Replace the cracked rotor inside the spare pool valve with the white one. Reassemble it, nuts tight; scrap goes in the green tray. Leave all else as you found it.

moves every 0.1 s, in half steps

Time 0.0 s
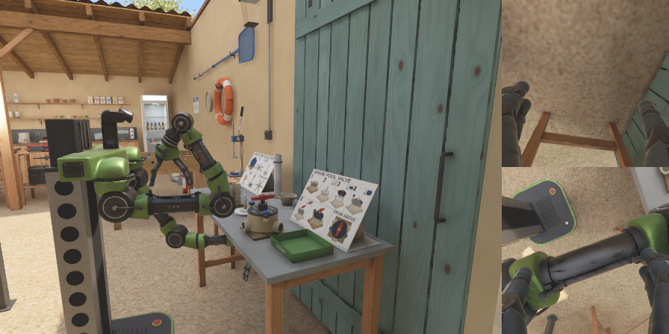C509 R424556514505600504600495499126t500425646i512574647m488574647e471578519 L507707608507600498585495553126t500575645i512426647m488426647e401649601

R497500501 L498498499t500499500i500501500m500501500
L496500491495496497500t500491500i500509500m500509500
L494504477486488493500t500488500i500512500m500512500
L490508457472476488500t500489500i500511500m500511500
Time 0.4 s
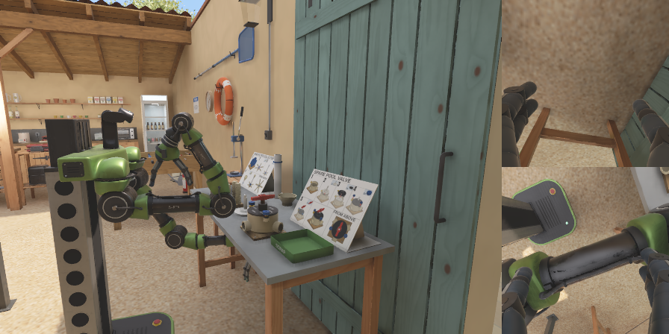C509 R424556514504600504600496499126t500425646i512574647m488574647e471578519 L506708606509599494582495556112t500565646i512436647m488436647e400650601

L491512442459466484500t500489500i500511500m500511500
L488512429446458482500t500489500i500511500m500511500
L489510423438450480500t500489500i500511500m500511500
L490506421434444480500t500489500i500511500m500511500
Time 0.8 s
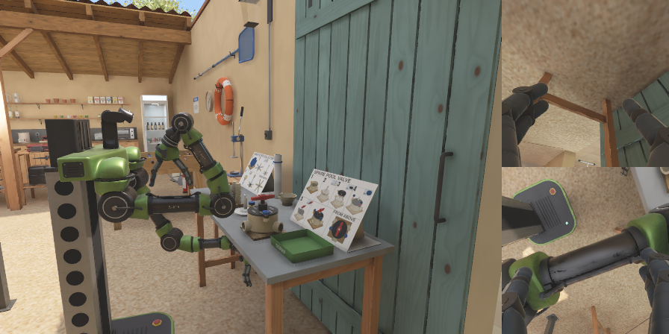C509 R424556514504600504600496499126t500425646i512574647m488574647e471579519 L505710594524592469566508575087t500552646i512449647m488449647e394653601

L491498424431440481500t500489500i500511500m500511500
R498498499 L492492431428440484500t500496500i500503500m500503500
L490486439428440487500t500483498i500513499m500513499
L489482450428438488500t500498500i500502500m500502500
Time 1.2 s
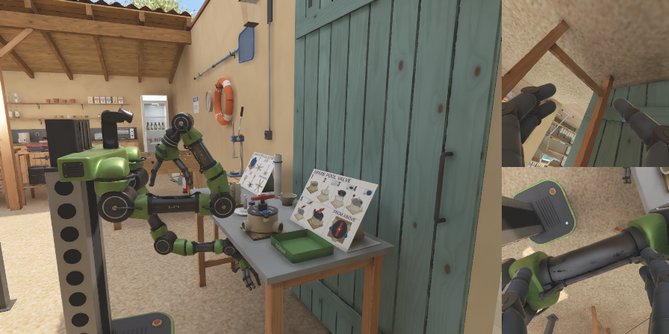C509 R424556514504600504600496499126t500425646i512574647m488574647e471578519 L504708582547571448539536585062t500539645i512460647m488460647e386657601

L487478458429438489500t500484498i500513499m500513499
L487476469428438491500t500505500i500498500m500498500
L484476479429438494500t500505500i500497500m500497500
L481476488428438497500
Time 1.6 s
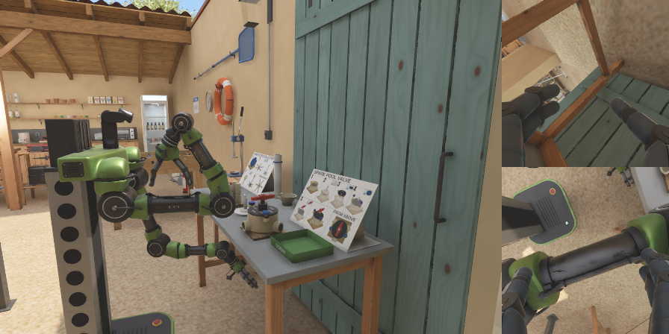C509 R424556514504600504600496499126t500425646i512574647m488574647e471578519 L503704576570546445512568572063t500541645i512460647m488460647e377661600

L479478496428436500500
L475480505428436502500
L470484512429436503500
L466488519428438505500
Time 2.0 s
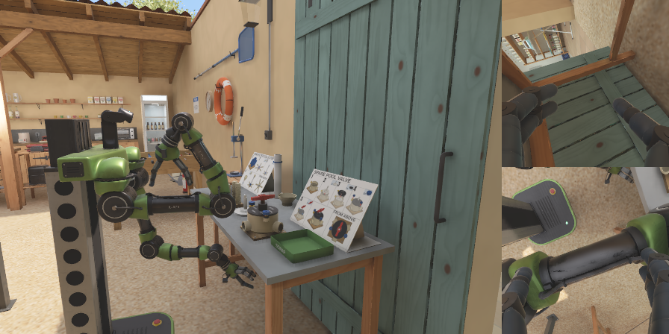C509 R424556514504600504600496499126t500425646i512574647m488574647e471579519 L499700577588527460490592539067t500542645i512459647m488459647e367663601

L462494522429438507500
L457500528430436510500
L452504530429436512500
L445510530430436514500
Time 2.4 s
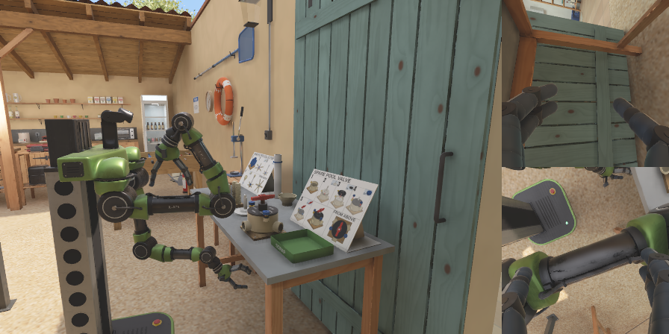C509 R424556514504600504600496499126t500425646i512574647m488574647e471579519 L492700582597521485478597494067t500542645i512459647m488459647e358665602

L439516532429438516500
L434522530430438519500
L429526530431438522500
L423530524430438523500
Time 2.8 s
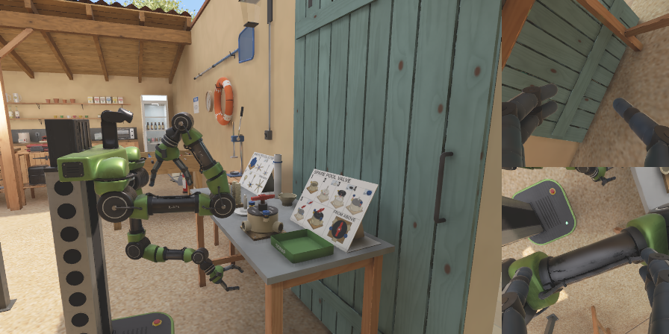C509 R424556514504600504600496499126t500425646i512574647m488574647e471579519 L481704588595531510479583448067t500542645i512459647m488459647e348665603

L418536522432438524500
L412538514433438527500
L407540507432440529500
L402538500431440530500
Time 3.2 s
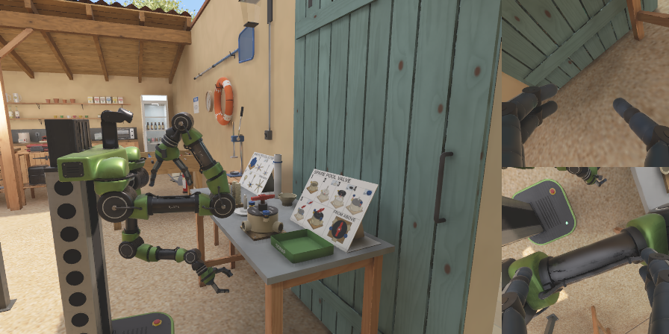C509 R424556514504600504600496499126t500425646i512574647m488574647e471579519 L466711591582552525493553415067t500542645i512459647m488459647e338665604

L398538494432440533500
L400536486437444533500
L406530482441448533500
L419524480450456529500
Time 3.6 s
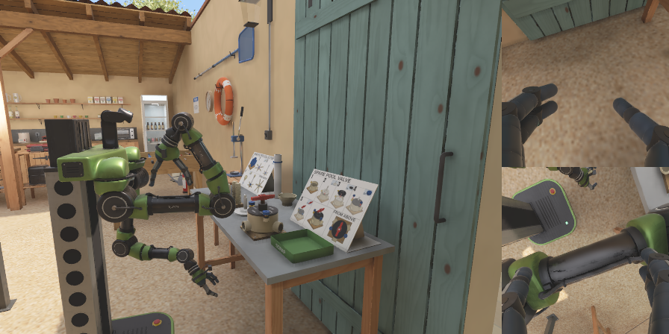C509 R424556514504600504600496499126t500425646i512574647m488574647e471579519 L451717589563573526513523404067t500542645i512459647m488459647e329663606

L433518482459464524500
L453510486471476517500
L473506491
hold
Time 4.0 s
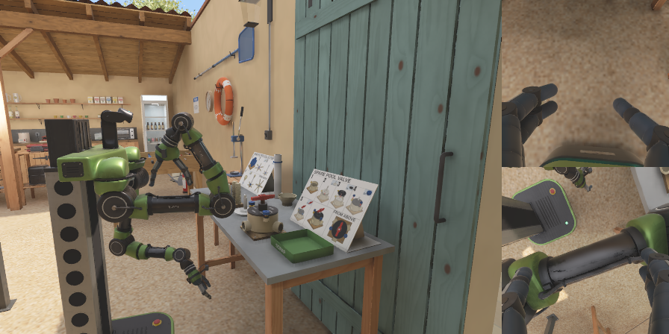C509 R424556514504600504600496499126t500425646i512574647m488574647e471579519 L442720586551584520527507404067t500542645i512459647m488459647e324662607

L496500498
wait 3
R497494501 L500494500
R497486501e499488502 L500484500e503486499
R497474501e499476502 L500474500e503474499
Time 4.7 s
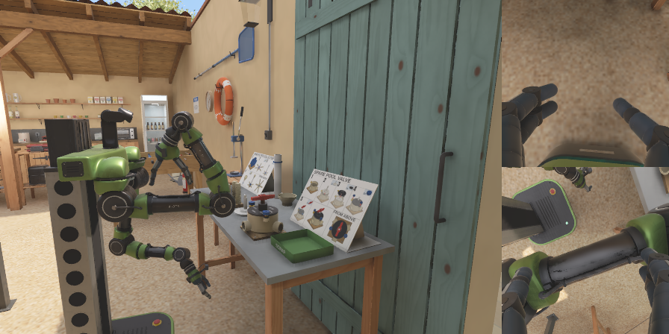C509 R424555514504600504600496499126t500425646i512574647m488574647e471578519 L442718586550584520527506404067t500542645i512459647m488459647e324662607

R498462499e500466500 L498462499e503462499
R496454498e500456500 L498454499e502456501
R498444499e500446500 L498444499e500450500
R498434499e500436500 L498434499e500446500
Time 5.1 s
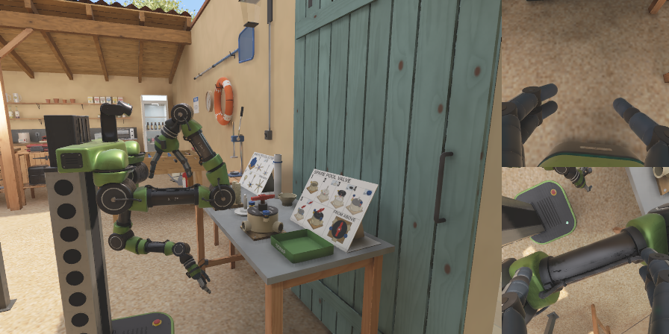C509 R424547514504600504600496499126t500425646i512574647m488574647e471571519 L442710586550584520527506404067t500542645i512459647m488459647e324655607

R498436499e500438500 L497438501e501446498
R497442501e500444500 L499442502e503446499
R497444501e500446500 L500444500e503446499
R497444501e500446500 L500442500e503446499
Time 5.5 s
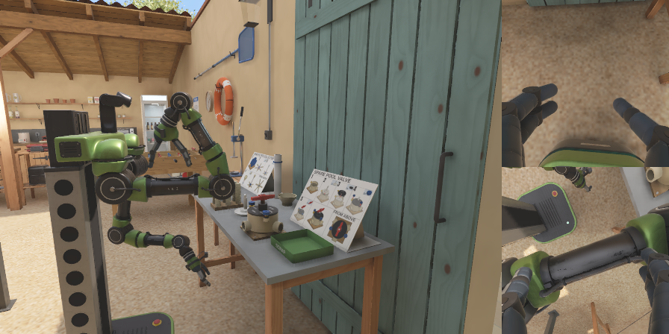C509 R424537514504600504600496499126t500425646i512574647m488574647e471560519 L442700586550584520527506404067t500542645i512459647m488459647e324645607

R498446499e500448500 L498444499e503446499
R496446498e500448500 L498444499e503446499
R496444498e500446500 L498444499e503446499
R498446499e500448500 L500446500e503446499
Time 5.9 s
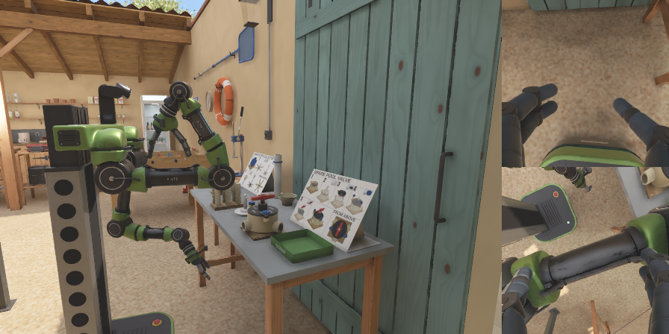C509 R424527514504600504600496499126t500425646i512574647m488574647e471551519 L442691586550584520527506404067t500542645i512459647m488459647e324636607

R498448499e500450500 L500448500e503446499
R497446501e500448500 L500446500e503446499
R497446501e500448500 L498446499e503446499
R497444501e500446500 L498444499e500446500
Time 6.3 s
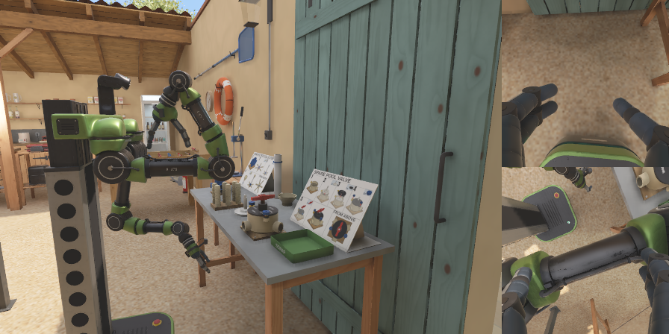C509 R424519514504600504600496499126t500425646i512574647m488574647e471542519 L442682586550584520527506404067t500542645i512459647m488459647e324627607

R498444499e500446500 L497442501e500446500
R498446499e500448500 L497444501e503446499
R496446498e500448500 L498446499e503446499
R496446498e500448500 L498446499e503446499
